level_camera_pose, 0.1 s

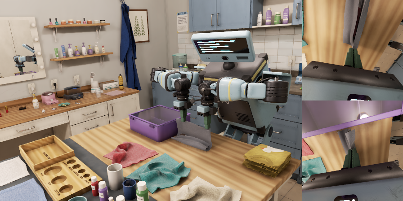R 155 494 1295, 0 100 1, 77 -1 64, 2. L 264 494 1168, 0 100 -1, 77 1 63, 2. Base. Camera 619, -2 27 96, 100 7 0
R539624574500600501577499564002 L566624542500600499577501563002 B500500500

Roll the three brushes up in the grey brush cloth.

R538624573501600501577498564001 L566624542500600499577501563000
